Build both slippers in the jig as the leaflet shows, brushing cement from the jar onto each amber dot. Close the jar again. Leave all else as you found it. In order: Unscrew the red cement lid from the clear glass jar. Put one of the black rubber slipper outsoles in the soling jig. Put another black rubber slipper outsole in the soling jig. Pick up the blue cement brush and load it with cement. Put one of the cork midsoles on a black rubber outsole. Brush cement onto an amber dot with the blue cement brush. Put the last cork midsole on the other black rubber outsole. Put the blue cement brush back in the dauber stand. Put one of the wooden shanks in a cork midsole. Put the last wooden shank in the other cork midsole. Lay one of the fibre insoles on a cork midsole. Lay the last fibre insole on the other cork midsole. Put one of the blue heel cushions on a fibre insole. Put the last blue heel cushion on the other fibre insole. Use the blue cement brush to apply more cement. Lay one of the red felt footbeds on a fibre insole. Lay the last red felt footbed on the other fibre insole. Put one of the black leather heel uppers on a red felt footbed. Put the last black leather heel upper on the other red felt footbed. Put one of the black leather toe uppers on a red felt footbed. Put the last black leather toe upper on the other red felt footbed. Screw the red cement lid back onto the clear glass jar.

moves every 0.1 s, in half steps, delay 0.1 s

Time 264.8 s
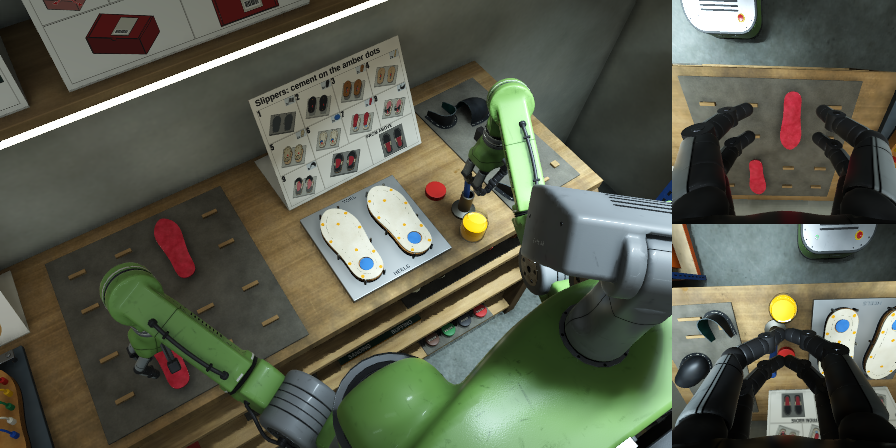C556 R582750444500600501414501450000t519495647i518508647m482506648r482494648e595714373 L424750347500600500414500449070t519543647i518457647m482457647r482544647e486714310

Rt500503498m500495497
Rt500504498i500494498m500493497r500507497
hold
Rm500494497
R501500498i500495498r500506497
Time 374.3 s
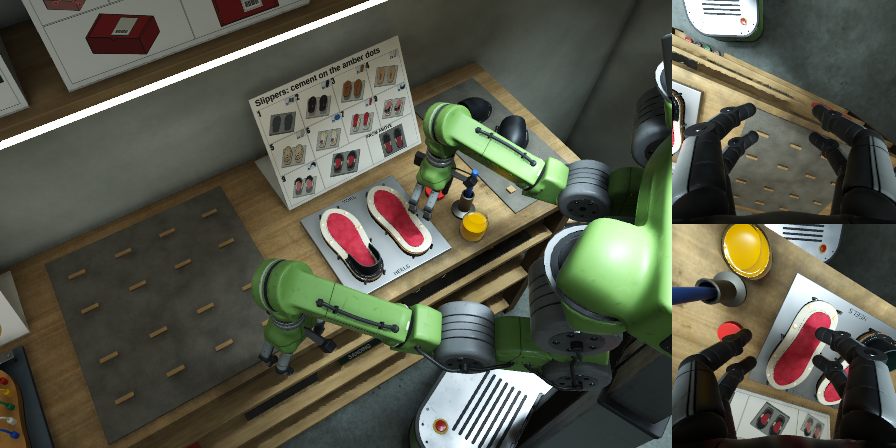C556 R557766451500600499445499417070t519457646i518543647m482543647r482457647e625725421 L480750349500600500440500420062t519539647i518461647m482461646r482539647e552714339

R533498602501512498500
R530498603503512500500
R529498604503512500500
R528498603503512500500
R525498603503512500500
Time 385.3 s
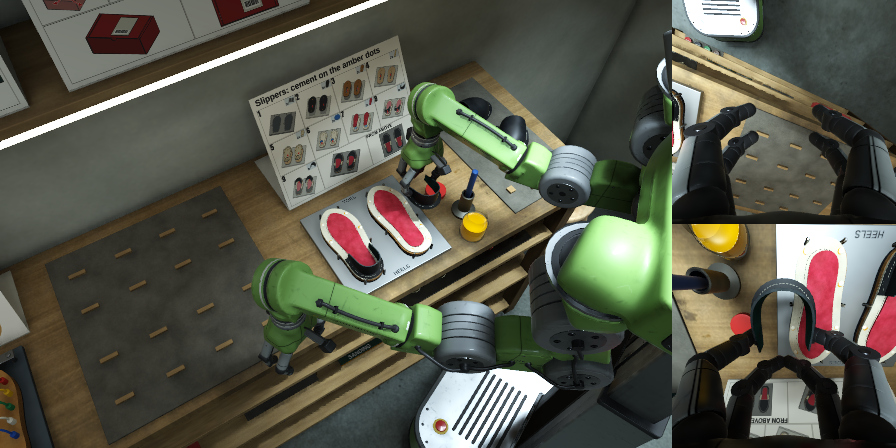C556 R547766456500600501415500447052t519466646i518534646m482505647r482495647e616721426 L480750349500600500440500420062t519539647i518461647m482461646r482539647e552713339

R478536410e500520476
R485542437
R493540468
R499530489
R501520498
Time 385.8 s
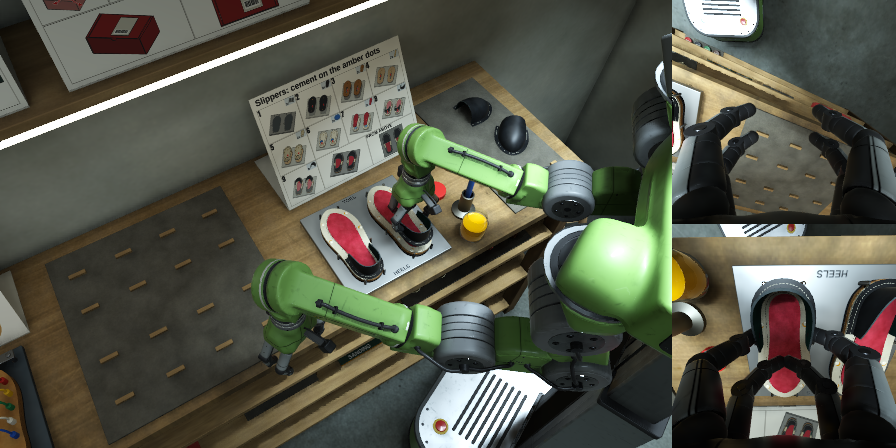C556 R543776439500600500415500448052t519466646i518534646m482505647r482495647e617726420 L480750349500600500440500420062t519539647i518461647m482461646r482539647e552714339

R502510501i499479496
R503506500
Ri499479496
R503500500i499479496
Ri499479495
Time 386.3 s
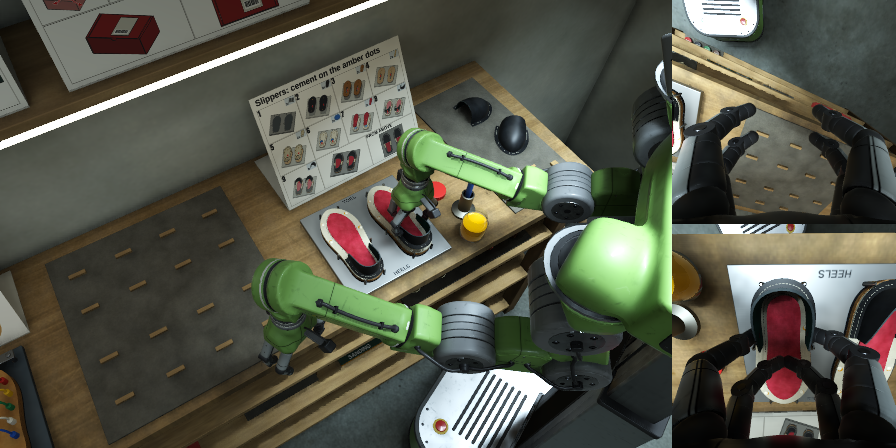C556 R543778439500600500415500448052t519466646i518534647m482505647r482495647e617727420 L480750349500600500440500420062t519539647i518461647m482461646r482539647e552714339

Ri499479495
Ri499479495
Ri499479495
R504500501i499479495
R503500503i499479495
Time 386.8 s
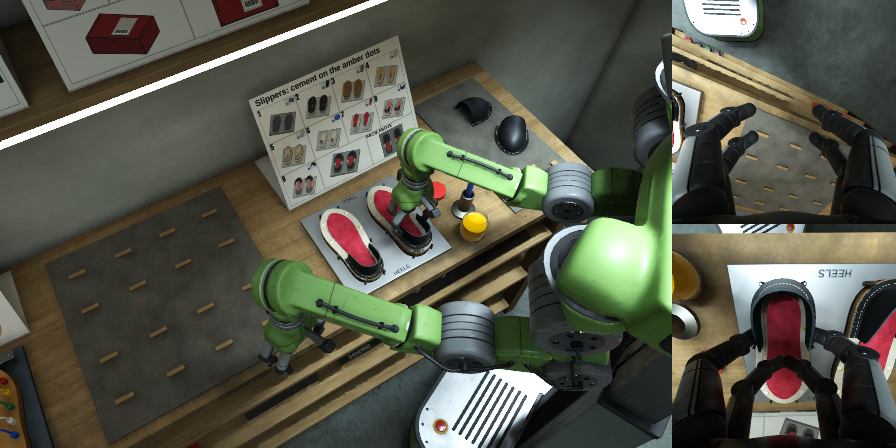C556 R543778439500600500415500448052t519466646i518534647m482505647r482495647e617727420 L480750349500600500440500420062t519539647i518461647m482461646r482539647e552714339

Ri499479495
Ri499479495
Ri499479495
Ri498479495
R503500500i498479495
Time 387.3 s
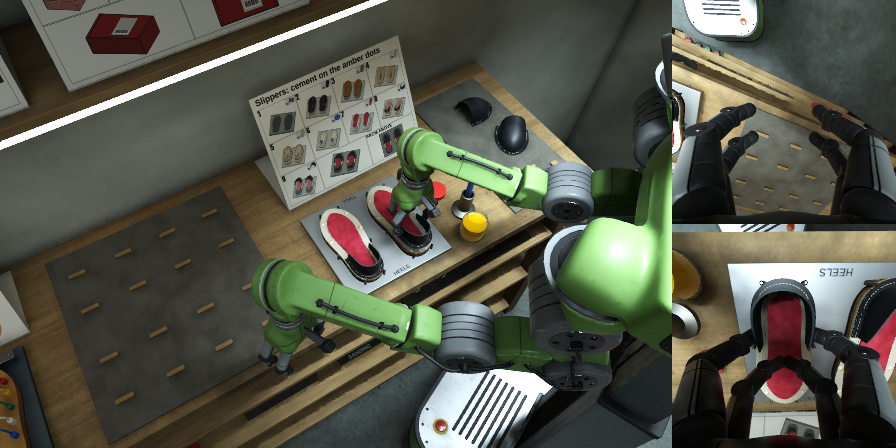C556 R543778440500600500415500448052t519466646i518534647m482505647r482495647e617727420 L480750349500600500440500420062t519539647i518461647m482461646r482539647e552714339

R503506500501502498500i498479495
R503510500i498479495
R501510498i498479495
R500508500i498479495
R502510501i498479495
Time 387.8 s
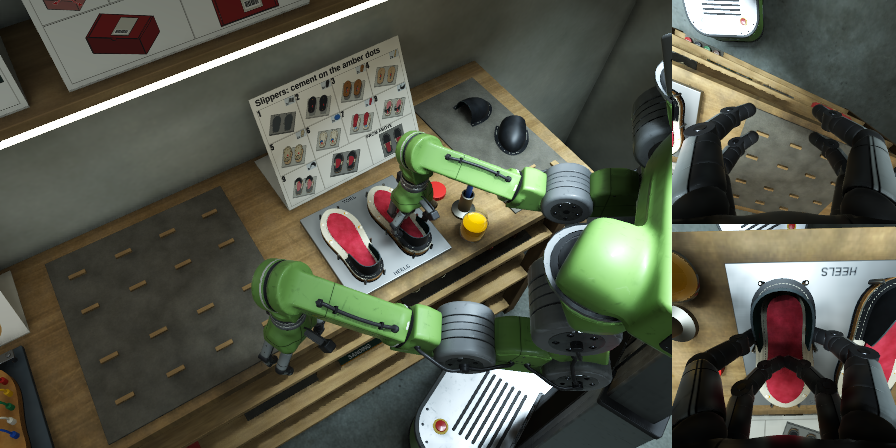C556 R543780440501600500414501449052t519466646i518534647m482505647r482495647e617727420 L480750349500600500440500420062t519539647i518461647m482461646r482539647e552714339

R503510500i498479495
R503506500i498479495
R503504500i498479495
R503504500i498479495
R503506500t500515497i498479495
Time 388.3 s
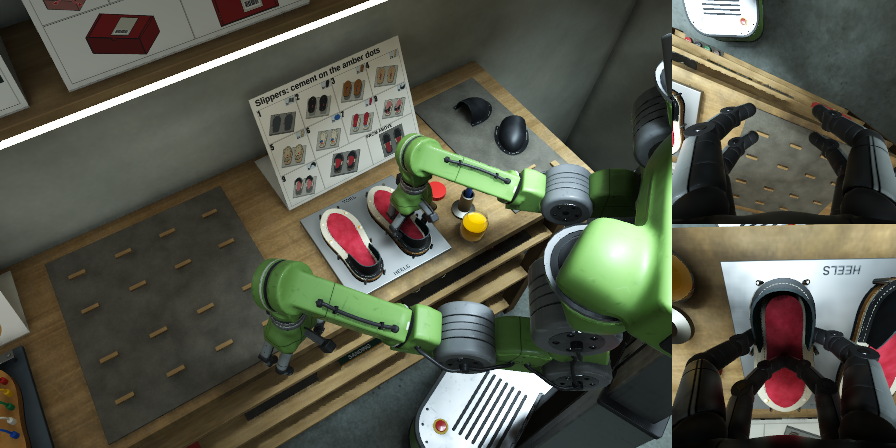C556 R543782440501600500414501449052t519466646i518534647m482505647r482495647e617728420 L480750349500600500440500420062t519539647i518461647m482461646r482539647e552714339

R503506500i498479495
R503508500i498480496
R503500500i498480496
R503498500i498480496
Ri498479495
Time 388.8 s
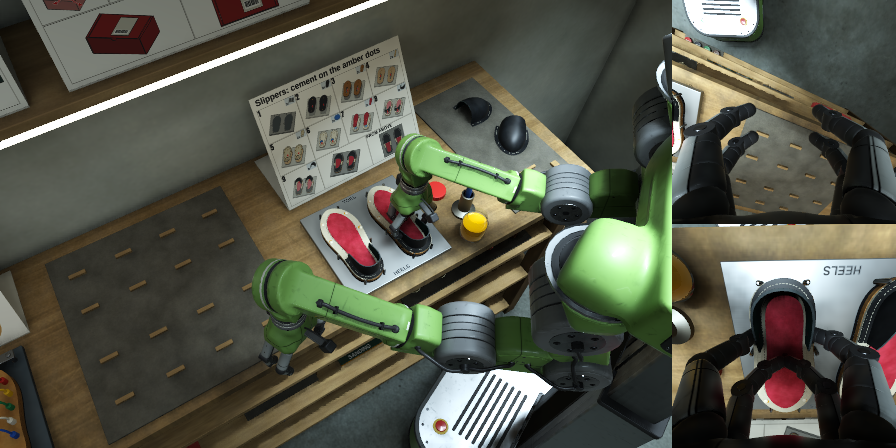C556 R543782440501600500414501449052t519466646i518534647m482505647r482495647e617728420 L480750349500600500440500420062t519539647i518461647m482461646r482539647e552714339

Ri498479495
Ri498479495
Ri498479495
Rt500510498i499486497m500486493r500514493
Rt500502500i500497500m500496499r500504499
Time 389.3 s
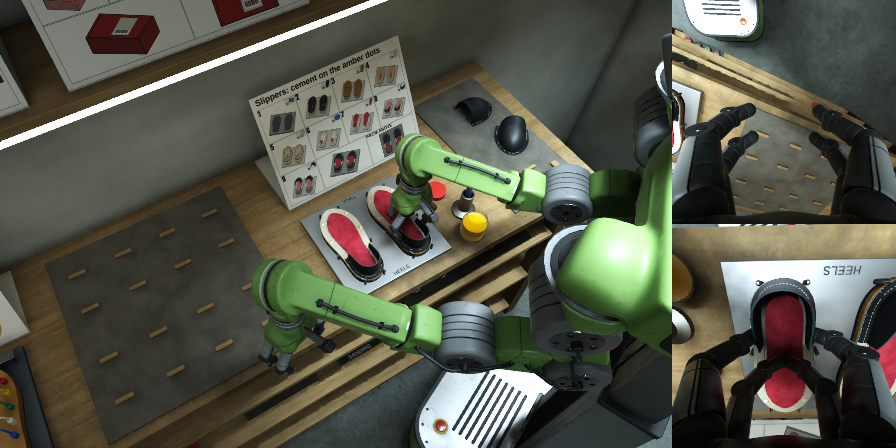C556 R543782440501600500414500449053t519466646i518534647m482505647r482495647e617728420 L480750349500600500440500420062t519539647i518461647m482461646r482539647e552714339

R503500500t500499500i500501500m500501500r500499500
Rt500499500i500501500m500501500r500499500
Rt500498500i500502500m500502499r500498499
Rt500498500i500502500m500502499r500498499
Rt500493500i500507500m500509500r500491500
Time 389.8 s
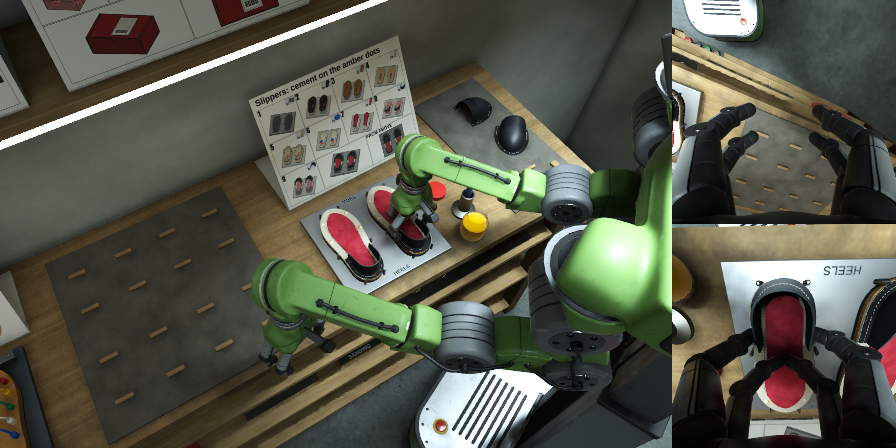C556 R543782440501600500414501449058t519463646i518537647m482508647r482492647e617728420 L480750349500600500440500420062t519539647i518461647m482461646r482539647e552714339

Rt500488500i500511500m500519500r500480500
Rt500485500i500515500m500529500r500471500
Rt500490500i500510500m500529500r500471500
Rt500497500i500504500m500521500
Rt500502500i500499500
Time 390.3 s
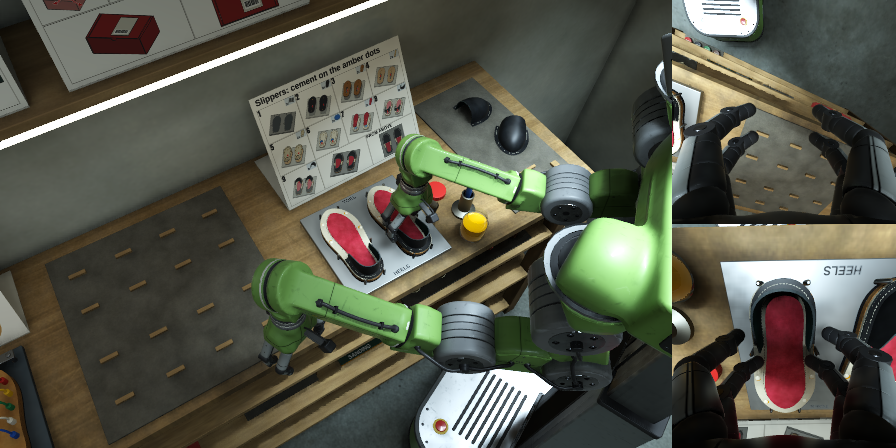C556 R543782440501600500414501449087t519448647i518551647m482539647r482460647e617728420 L480750349500600500440500420062t519539647i518461647m482461646r482539647e552714339

Rt500504500i500497500
Rt500504500i500495500
Rt500504500i500495500
Rt500504500i500495500
hold
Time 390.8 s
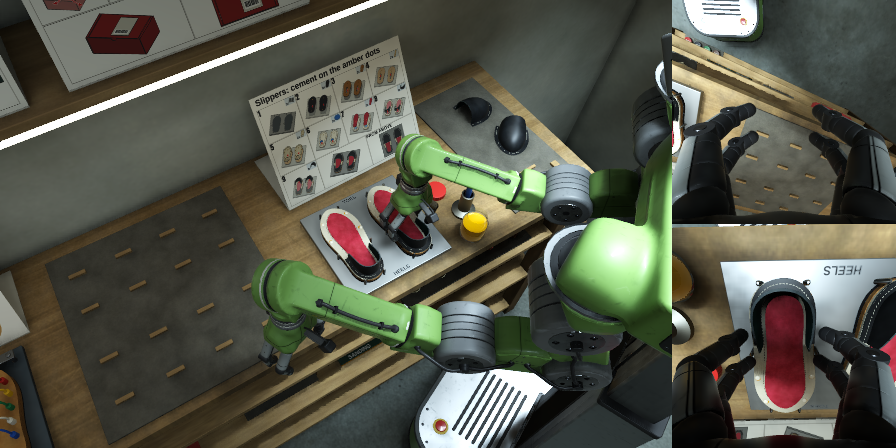C556 R543782440501600500414501449076t519454647i518546647m482544647r482456647e617728420 L480750349500600500440500420062t519539647i518461647m482461646r482539647e552714339

Rt500502500
hold
R503496500t500496500i500504500m500505500r500495500
R503488500t500492500i500508500m500508500r500492500
R503478500t500493500
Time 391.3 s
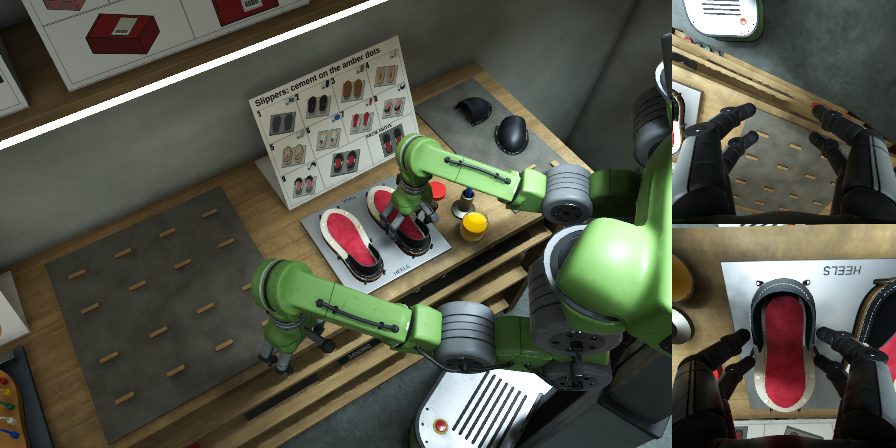C556 R543781440500600500414500449079t519452647i518547647m482547647r482453647e617728420 L480750349500600500440500420062t519539647i518461647m482461646r482539647e552714339

R503466500
R502458501500502500500
R506456505r500499500
R513458519500508500500
R529464546500520500500e506492511
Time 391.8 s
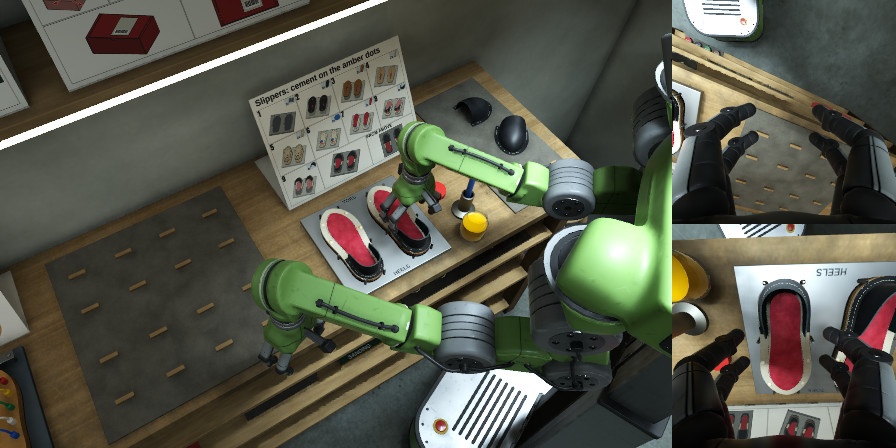C556 R543772440500600500414500450087t519448647i518552647m482551647r482449647e617724420 L480750349500600500440500420062t519539647i518461647m482461646r482539647e552714339

R541470572500532500500e511500518
R551480588500540500500e511504520
R554486594500542500500e510500522
R554490594500542500500e509498523
R554492594500542500500e506496526
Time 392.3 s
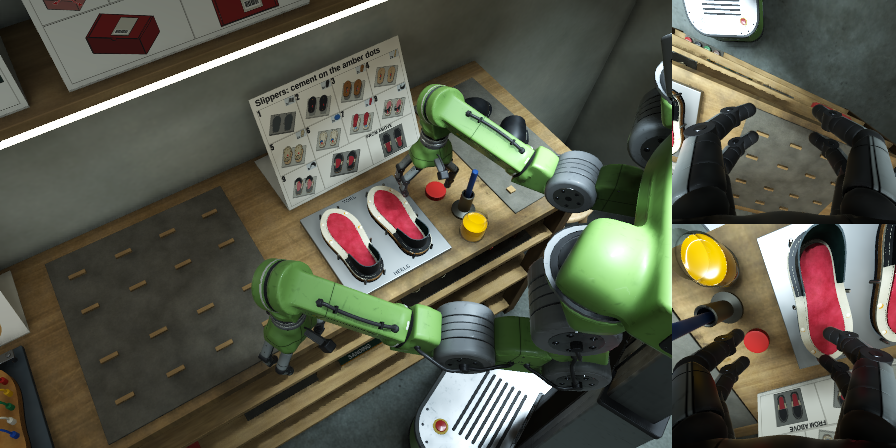C556 R556766463499600499401499483088t519448647i518552647m482551647r482448647e620723426 L480750350500600500440500420062t519539647i518461647m482461646r482539647e552714339

R554494594501542498500e502496528
R554496594501542498500
R554498594501542498500
R554500594501542498500
R554500594503542500500
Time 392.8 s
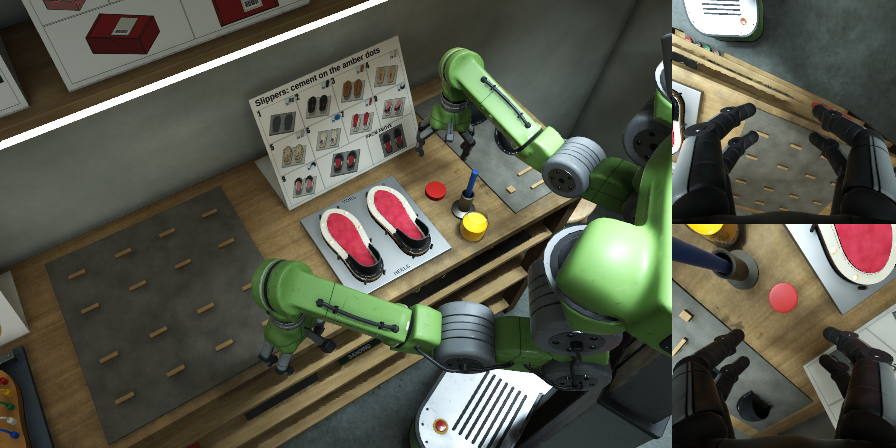C556 R568765486500600499402500518088t519448647i518552647m482551647r482448647e621722432 L480750349500600500440500420062t519539647i518461647m482461646r482539647e552714339

R552500593503542500500
R552502593503542500500
R553502595503542500500
R552506593502540501500
R552506593503540500500
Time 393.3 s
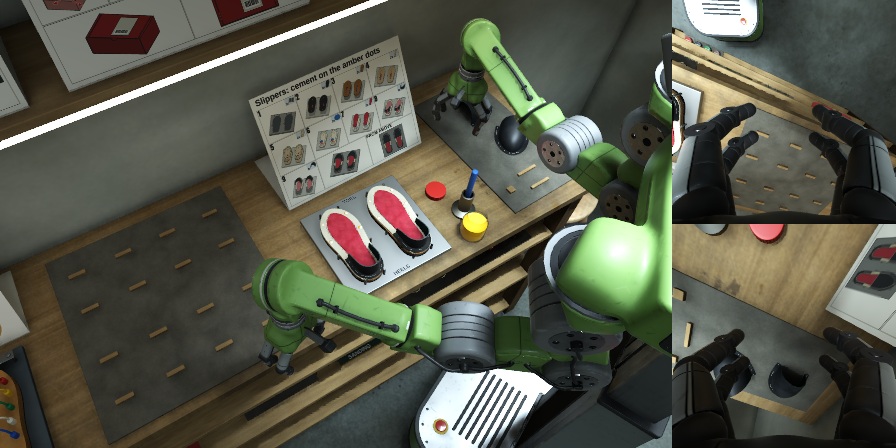C556 R582766511500600499416500554088t519448647i518552647m482551647r482448647e621719445 L480750350500600500440500420062t519539647i518461647m482461646r482539647e552714339

R551510594503542500500
R550512593503542500500
R551520591503540500500
R546526579503536500500
R528530550503522500500
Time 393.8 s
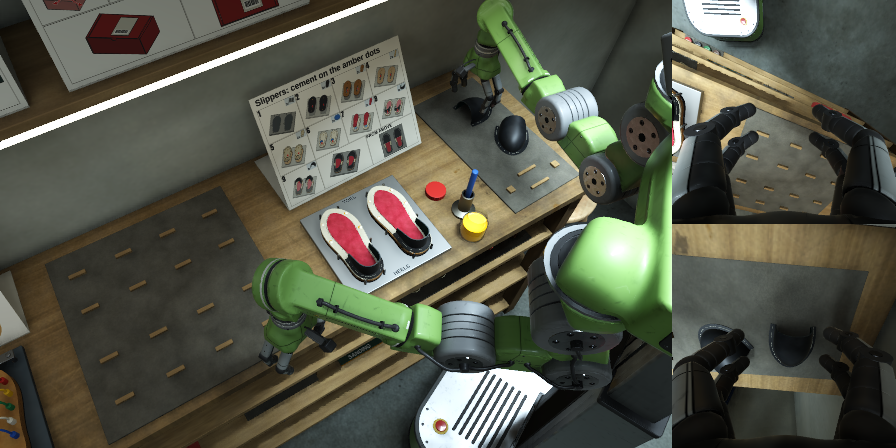C556 R595771536500600498441501581088t519448647i518552647m482551647r482448647e622715462 L480750350500600500440500420062t519539647i518461647m482461646r482539647e552714339

R511528520504510501500
R500522503
R500514497
R498506496
R500504497
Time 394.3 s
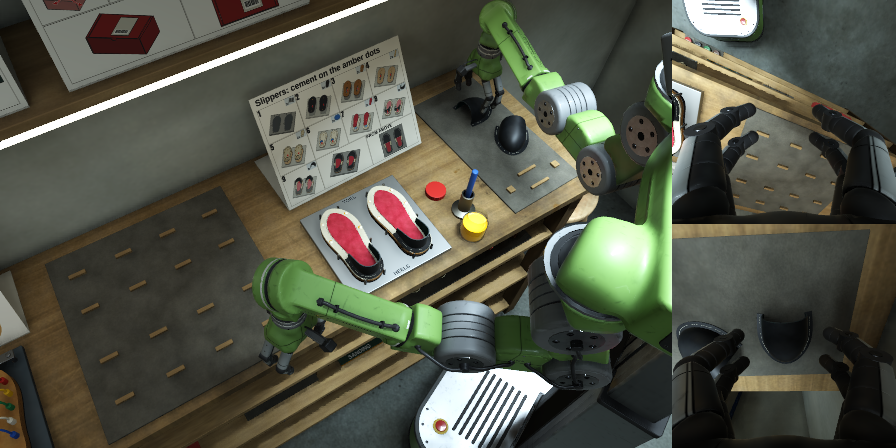C556 R598777540499600500448500585088t519448647i518552647m482551647r482448647e622716467 L481750350500600500440500420062t519539647i518461647m482461646r482539647e552714339

hold
hold
hold
hold
R500498497
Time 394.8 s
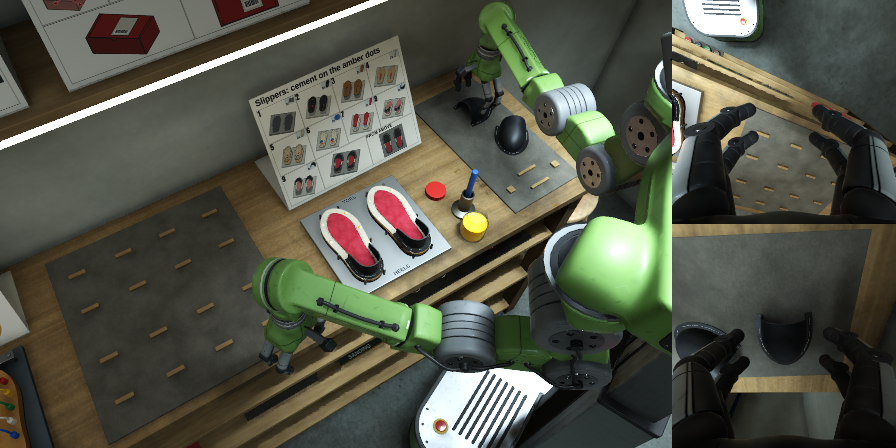C556 R597777540499600500447500585088t519448647i518552647m482551647r482448647e622717467 L481750350500600500440500420062t519539647i518461647m482461646r482539647e552714339

hold
R498498496
hold
hold
hold
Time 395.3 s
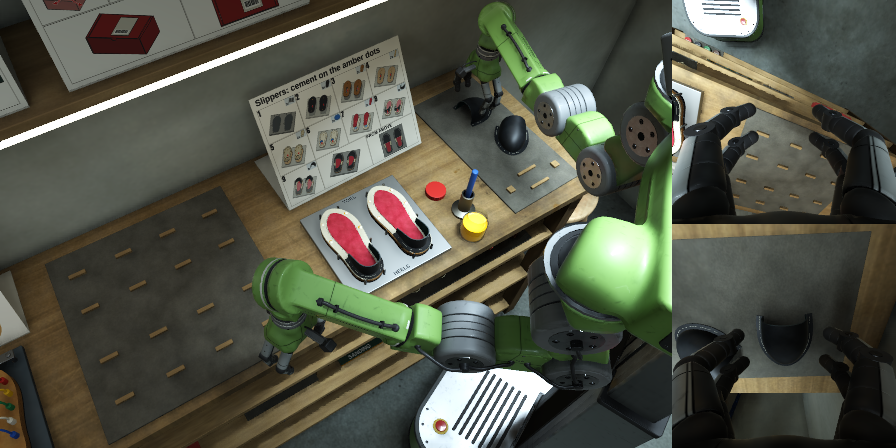C556 R597777540499600500447500585088t519448647i518552647m482551647r482448647e622717467 L480750350500600500440500420062t519539647i518461647m482461646r482539647e552714339

R501506498
R501516498500498500500
R503528500501496498500
R503536503501496498500
R503536500
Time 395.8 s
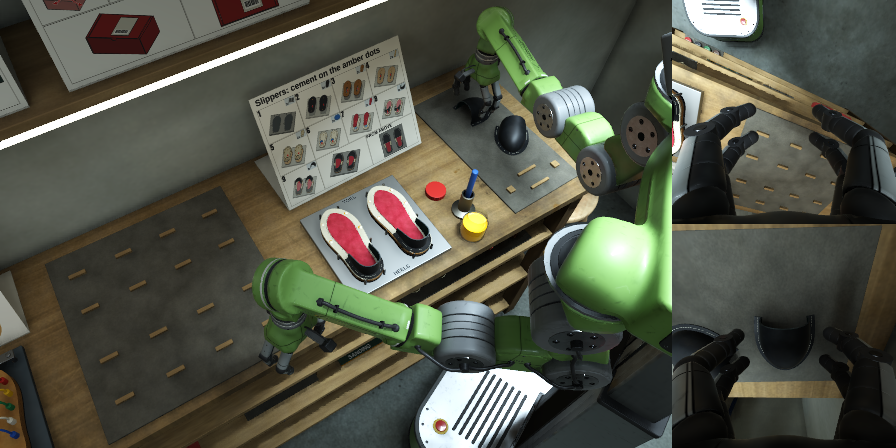C556 R597782540500600500446500584088t519448647i518552647m482551647r482448647e622718467 L481750350500600500440500420062t519539647i518461647m482461646r482539647e552714339

R501532498500498500500
R501526498
R501518498
hold
R500502497
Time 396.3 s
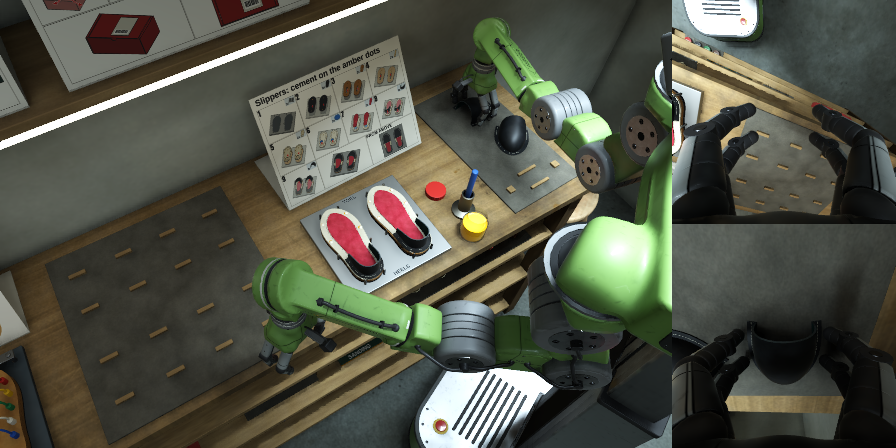C556 R598789541500600500445500583088t519448647i518552647m482551647r482448647e622721468 L480750350500600500440500420062t519539647i518461647m482461646r482539647e552714339

hold
hold
Rt500503500i500498500m500498500r500502500
Rt500506500i500496500m500496500r500504500
hold
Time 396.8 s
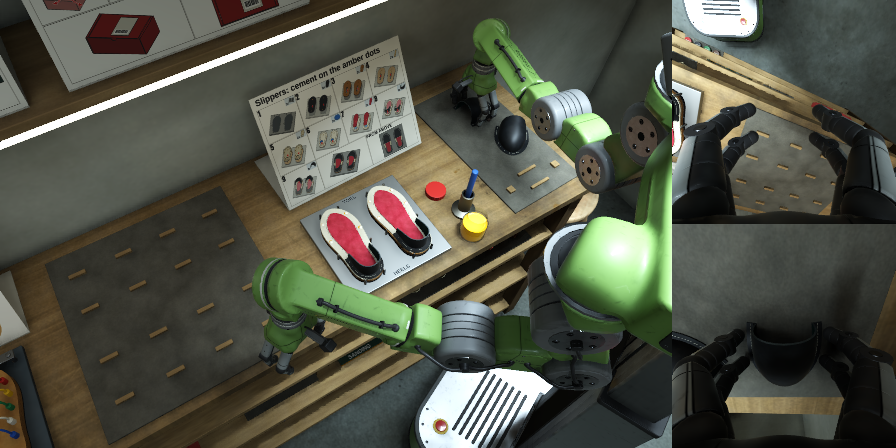C556 R597789541500600500445500583084t519451647i518551647m482550647r482450647e622721467 L480750350500600500440500420062t519539647i518461647m482461646r482539647e552714339

Ri500496500m500496500r500504500
Ri500496500m500496500r500505500
Ri500496500m500496500
Rt500501500i500495500m500496500r500505500
Rt500502500i500495500m500495500r500505500
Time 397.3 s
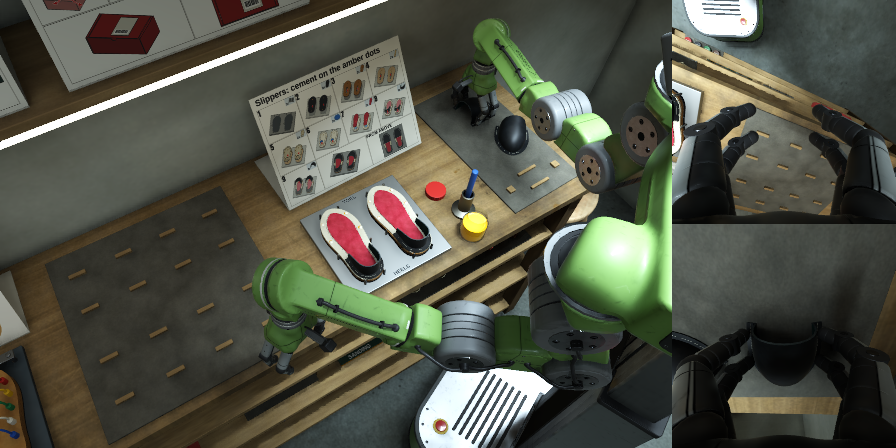C556 R597789541500600500445500583075t519454647i518545647m482544647r482456647e622721467 L480750350500600500440500420062t519539647i518461647m482461646r482539647e552714339

Rt500504500i500495500r500505500
Rt500504500i500495500m500495500r500505500
Rt500505500i500495500m500495500r500501500
Rt500505500i500500499m500500499r500500499
Rt500505500i500501500
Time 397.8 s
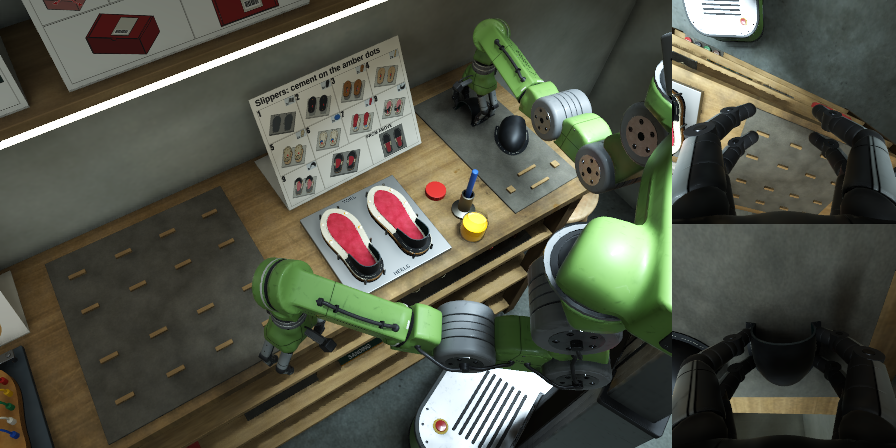C556 R597789541500600500445500583065t519459647i518540647m482541647r482458647e622721467 L480750350500600500440500420062t519539647i518461647m482461646r482539647e552714339

Rt500503499i500494499m500495499r500507499
Rt500508499i500484498m500484498r500514499
Rt500513498i500475496m500476496r500521497
R501496498t500514498m500477496r500521497
R501488498
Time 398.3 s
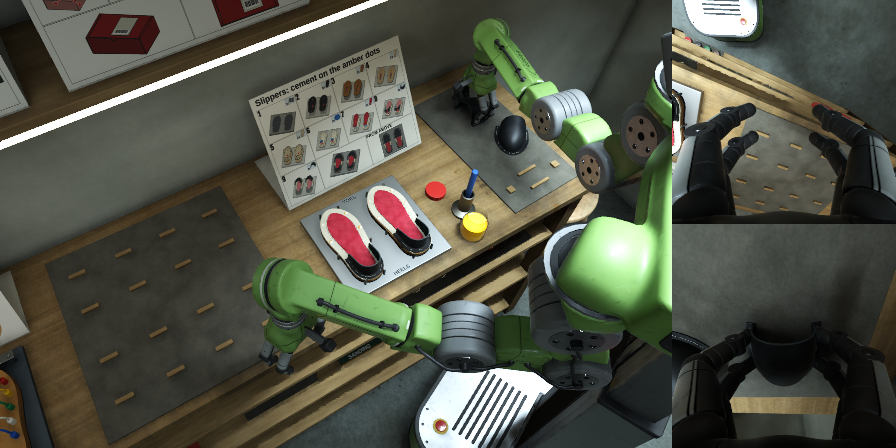C556 R597789541500600500445500583062t519460646i518539646m482539646r482460646e622721468 L480750350500600500440500420062t519539647i518461647m482461646r482539647e552714339

R501478496500498500500i500479497m500480497r500522497e498500499
R498470487500488500500
R491464477500476500500i500479496
R480468462500458500500
R475480449500442500500
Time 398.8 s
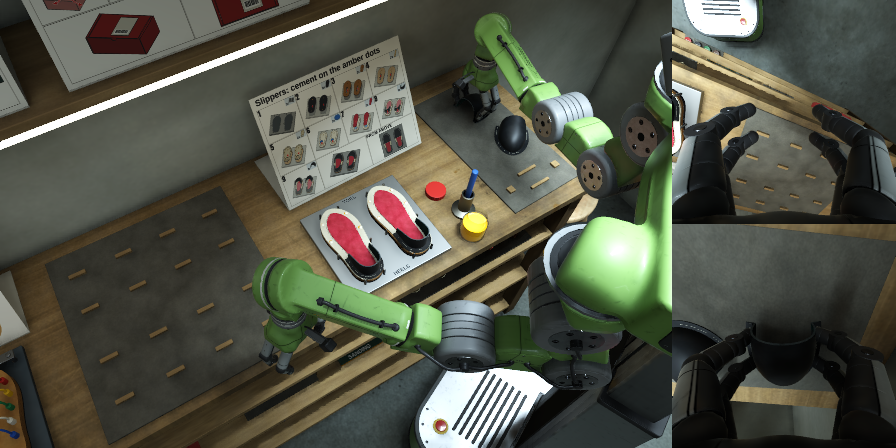C556 R595782536500600501431500572062t519461646i518539647m482539646r482460646e622721463 L481750350500600500440500420062t519539647i518461647m482461646r482539647e552714339

R473490442500434500500
R473496442498434499500
R473498442497434500500
R475500444497434500500
R475502444499434502500
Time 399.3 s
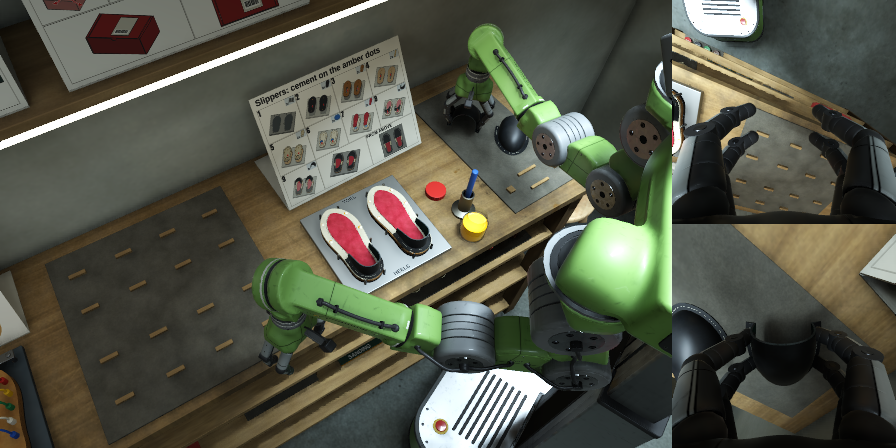C556 R589781523500600501404500526062t519460646i518539647m482539647r482460646e622725454 L480750350500600500440500420062t519539647i518461647m482461646r482539647e552714339

R473502445500436500500
R475502447498440499500
R478504452498446499500e497518476
R483504462499456502500e499516480
R488502474499468502500e499510489
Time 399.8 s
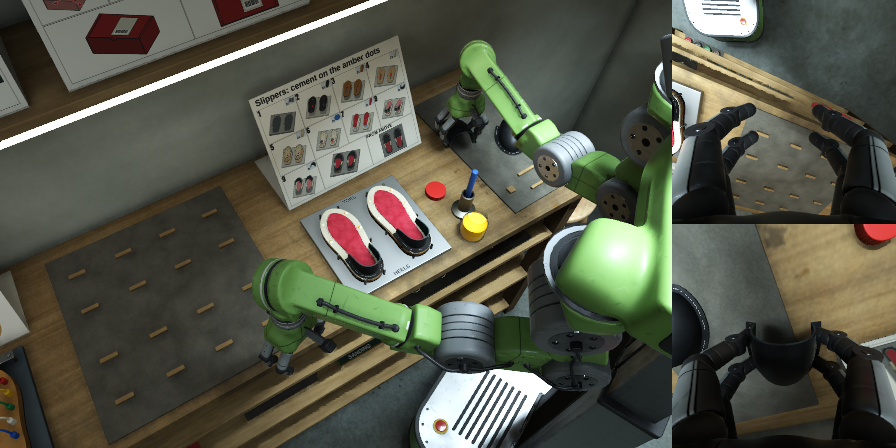C556 R582782510500600501404500472062t519460646i518539647m482539647r482460646e622730445 L480750350500600500440500420062t519539647i518461647m482461646r482539647e552714339

R495500485e498502496
R500500494498496499500e497500500
hold
hold
hold
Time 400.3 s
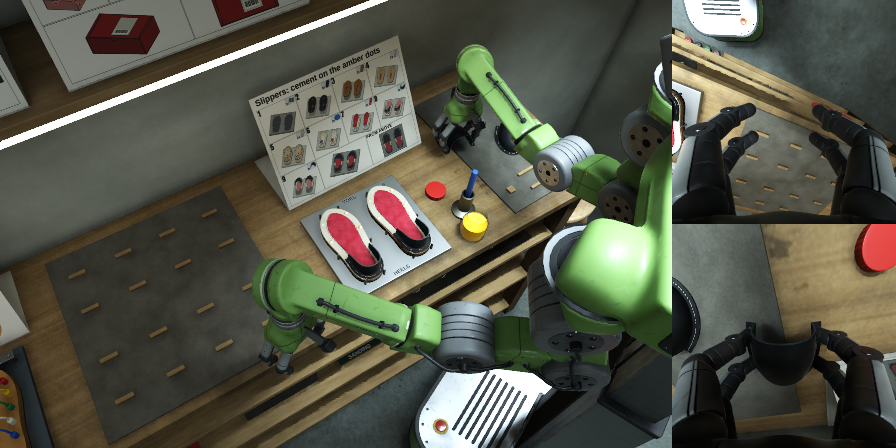C556 R581782507500600500407500462062t519460646i518539647m482539647r482460646e622732443 L480750350500600500440500420062t519539647i518461647m482461646r482539647e552714339

hold
R503498500
R504498501
hold
hold
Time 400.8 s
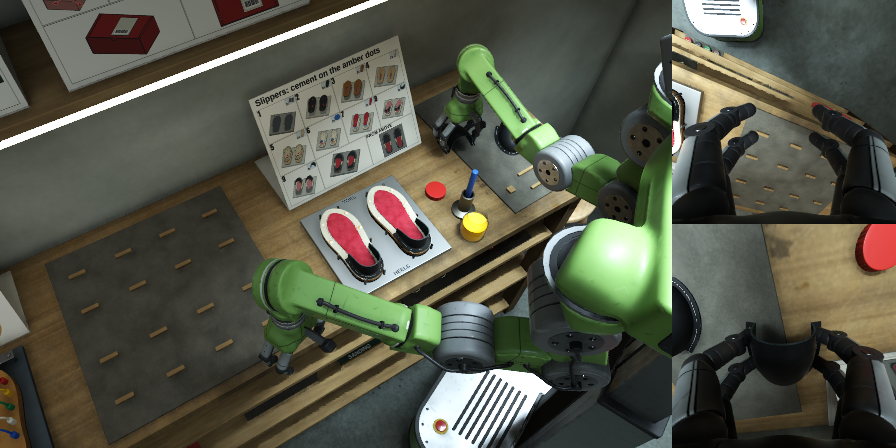C556 R581782507500600500407500462062t519460646i518539647m482539647r482460646e622731443 L480750350500600500440500420062t519539647i518461647m482461646r482539647e552714339

hold
B501503499
B504511494
B509524488
B513536482
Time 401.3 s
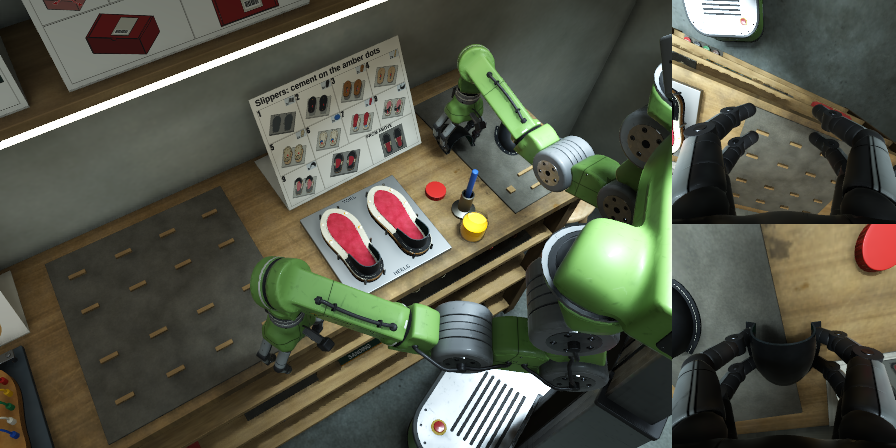C556 R581782506500600499407499464062t519460646i518539647m482539647r482460646e619731441 L478749350499600499439499421062t519539647i518461647m482461646r482539647e547714338

B517547478
B521554474
B523559471
B523560470
B522558471
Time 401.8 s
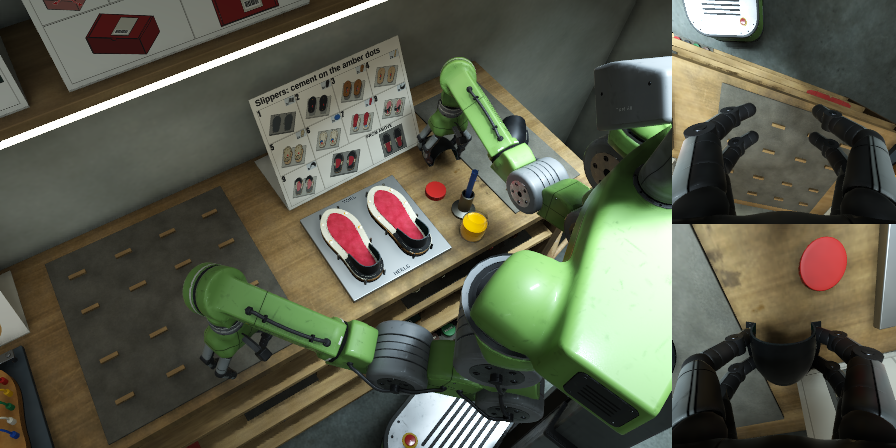C556 R568782495500600500404500472062t519460646i518539647m482539647r482460646e605731429 L452750348500600500433500426062t519539647i518461647m482461646r482539647e526714332

B521554473
B518547477
R504500501 B514538482
B510527487
B505514493
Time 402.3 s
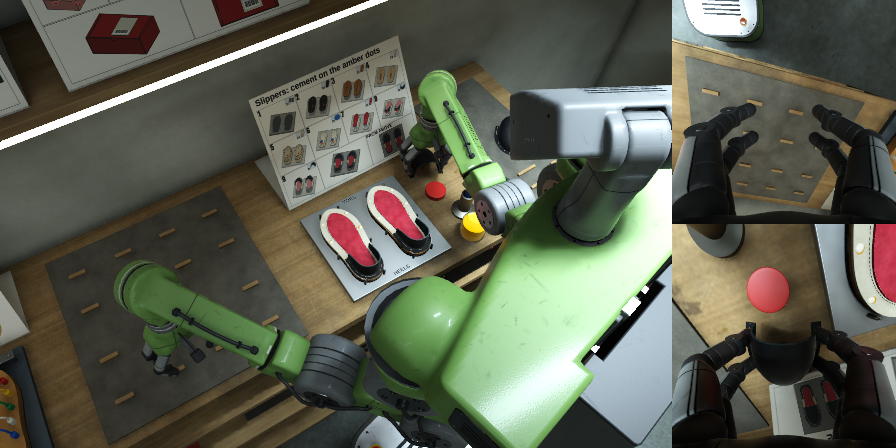C556 R556782485501600500402501480062t519460646i518539647m482539647r482460646e585731414 L427750349500600500426500432062t519539647i518461647m482461646r482539647e497714326

hold
hold
hold
hold
hold
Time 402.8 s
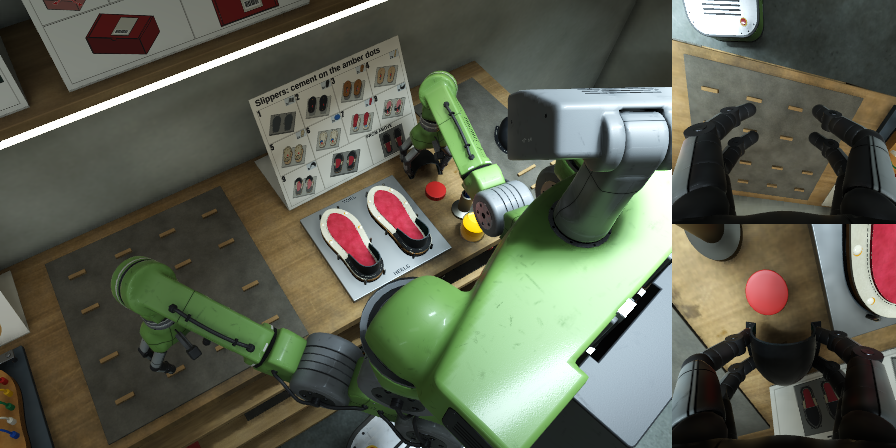C556 R557782485500600500402500481062t519460646i518539647m482539647r482460646e584731414 L428749350500600500426499433062t519539647i518461647m482461646r482539647e496714326

hold
hold
hold
hold
Rr500522495
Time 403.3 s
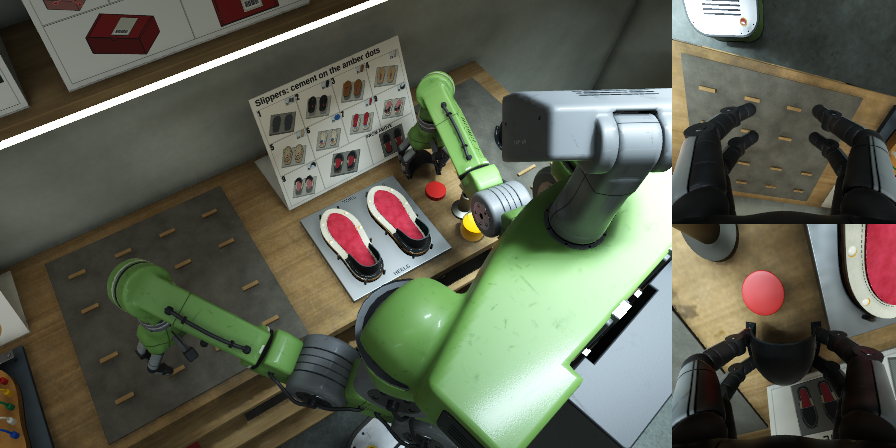C556 R556782485500600500402500481062t519460646i518539647m482539647r482460646e584731414 L427750349500600500426500433062t519539647i518461647m482461646r482539647e496714325

R498498496
R487490481500494500500
R473482464500488500500
R456474441500482500500
R446470427500476500500
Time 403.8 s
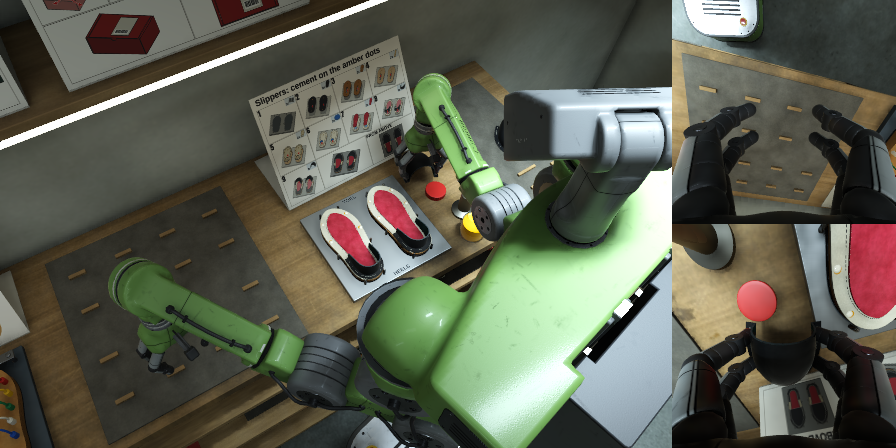C556 R551779478500600500404500473062t519461646i518539647m482539647r482460646e583731409 L427750350500600500426500433062t519539647i518461647m482461646r482539647e496714326

R442470421500472500500
R440474419499472502500
R439484421499474502500
R447494430499478502500
R467510456497486500500
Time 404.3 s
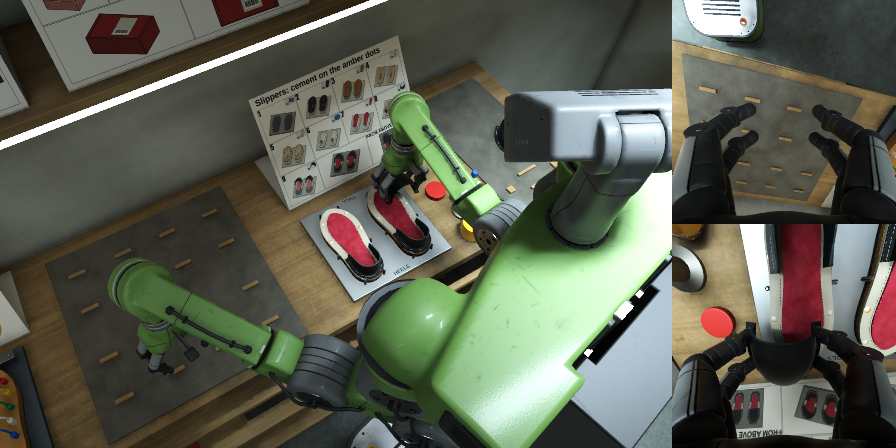C556 R537774460500600501412501453062t519461646i518539647m482539647r482460646e583729400 L427750349500600500426500433062t519539647i518461647m482461646r482539647e496714326

R486522480497492500500
R497522495
R501516498
R501508498
R501504498
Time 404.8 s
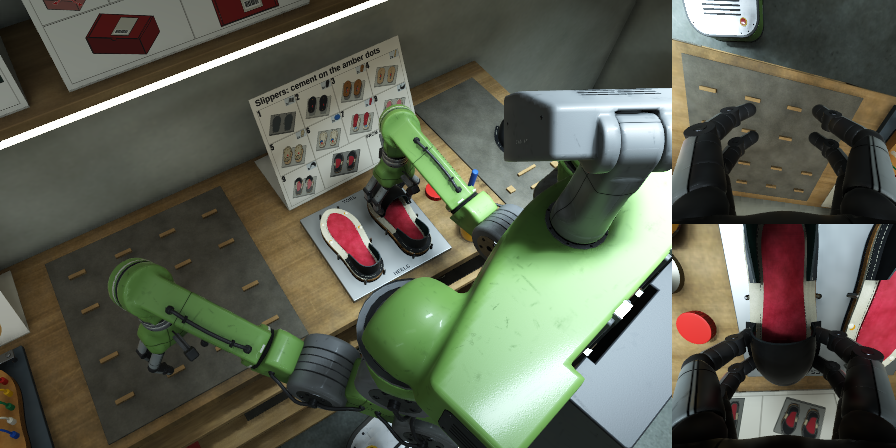C556 R534779455500600500414500449062t519461646i518539647m482539647r482460646e583731398 L427750350500600500426500433062t519539647i518461647m482461646r482539647e496714326

hold
hold
hold
R501502498
R501506498502500501500
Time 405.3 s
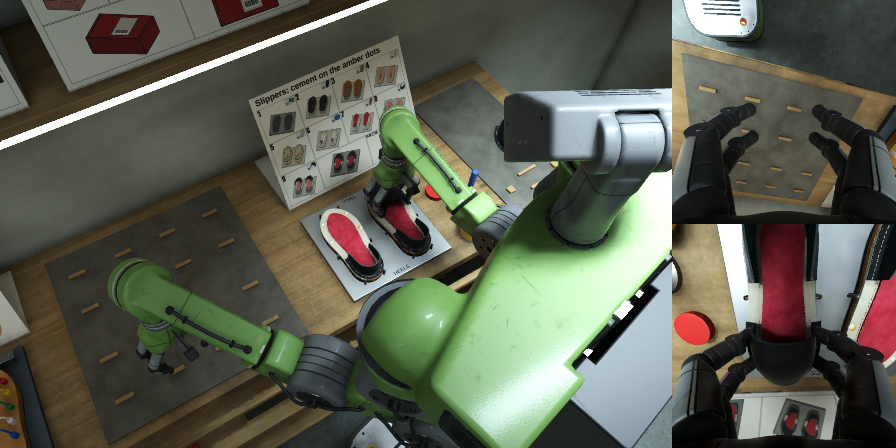C556 R533779455500600500414500449062t519461646i518539647m482539647r482460646e583732398 L427750349500600500426500433062t519539647i518461647m482461646r482539647e496714326

R501510498
R503512497
R501510498
R501508498
R501508498
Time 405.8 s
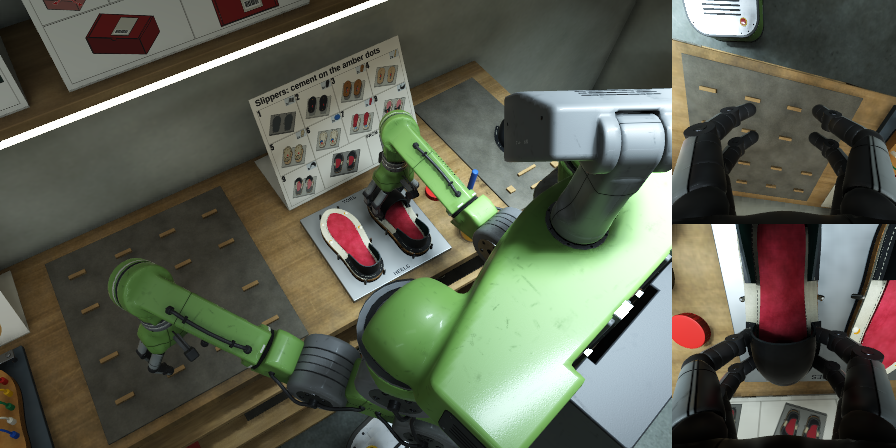C556 R533782455500600500414500449062t519461646i518539647m482539647r482460646e583733397 L427750349500600500426500433062t519539647i518461647m482461646r482539647e496714326

R503508500
R503506500
R503504500
R503506500
R503508500
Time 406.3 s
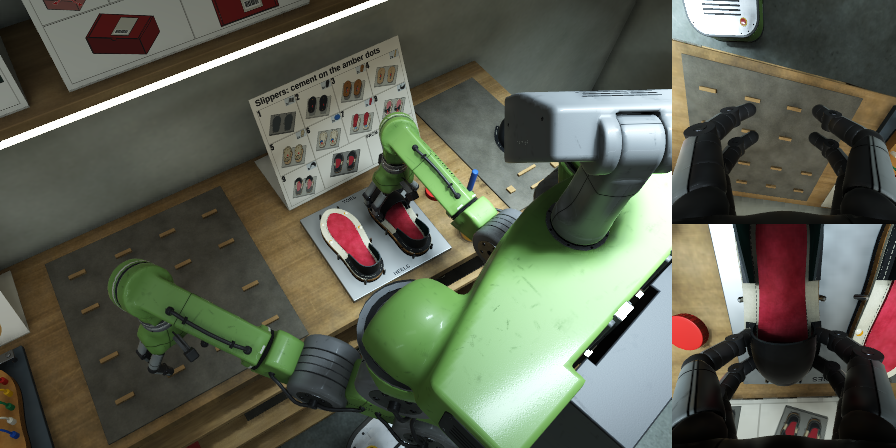C556 R533783455500600501414500449062t519461646i518539647m482539647r482461646e583734397 L427750349500600500426500433062t519539647i518461647m482461646r482539647e495714326

R503500500
hold
hold
R501500498
hold
